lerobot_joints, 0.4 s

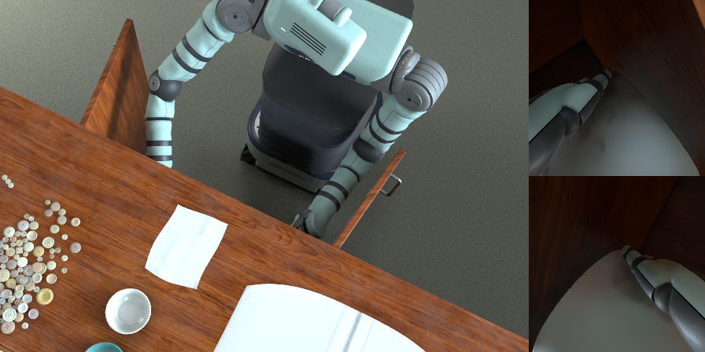R joints 59 39 -45 62 -129 -63 -48, 688 -128 657, 6 89 45, 96 -17 21, 24, tips 47 87 62, 23 121 81, 5 127 87. L joints 37 -2 0 89 131 -24 -22, 657 40 664, 37 -87 32, -90 -42 -10, 25, tips 47 -87 63, 23 -120 81, 4 -129 86. Torso joints 21. Camera 981 136 2067, -34 -10 -93, -43 90 6
{"right_j1.pos": 59.0, "right_j2.pos": 38.9, "right_j3.pos": -45.3, "right_j4.pos": 61.5, "right_j5.pos": -128.6, "right_j6.pos": -63.3, "right_j7.pos": -47.9, "right_grip.pos": 30, "right_thumb_x.pos": 47.0, "right_thumb_y.pos": 87.1, "right_thumb_z.pos": 62.3, "right_index_x.pos": 22.7, "right_index_y.pos": 121.0, "right_index_z.pos": 81.1, "right_middle_x.pos": 5.4, "right_middle_y.pos": 127.5, "right_middle_z.pos": 86.8, "left_j1.pos": 36.9, "left_j2.pos": -2.3, "left_j3.pos": -0.4, "left_j4.pos": 89.2, "left_j5.pos": 130.6, "left_j6.pos": -24.2, "left_j7.pos": -22.1, "left_grip.pos": 31, "left_thumb_x.pos": 46.6, "left_thumb_y.pos": -86.9, "left_thumb_z.pos": 62.5, "left_index_x.pos": 22.8, "left_index_y.pos": -120.0, "left_index_z.pos": 81.1, "left_middle_x.pos": 4.4, "left_middle_y.pos": -128.7, "left_middle_z.pos": 85.9, "t1.pos": 20.8}

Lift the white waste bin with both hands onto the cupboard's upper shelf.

{"right_j1.pos": 60.1, "right_j2.pos": 39.8, "right_j3.pos": -46.1, "right_j4.pos": 60.2, "right_j5.pos": -129.0, "right_j6.pos": -64.2, "right_j7.pos": -44.8, "right_grip.pos": 8, "right_thumb_x.pos": 47.1, "right_thumb_y.pos": 87.1, "right_thumb_z.pos": 62.3, "right_index_x.pos": 22.8, "right_index_y.pos": 120.9, "right_index_z.pos": 81.1, "right_middle_x.pos": -3.1, "right_middle_y.pos": 105.9, "right_middle_z.pos": 103.1, "left_j1.pos": 37.2, "left_j2.pos": -1.4, "left_j3.pos": -0.7, "left_j4.pos": 89.4, "left_j5.pos": 131.5, "left_j6.pos": -23.3, "left_j7.pos": -22.1, "left_grip.pos": 7, "left_thumb_x.pos": 47.0, "left_thumb_y.pos": -86.9, "left_thumb_z.pos": 63.0, "left_index_x.pos": 22.7, "left_index_y.pos": -120.1, "left_index_z.pos": 81.0, "left_middle_x.pos": 0.4, "left_middle_y.pos": -105.8, "left_middle_z.pos": 102.8, "t1.pos": 21.0}
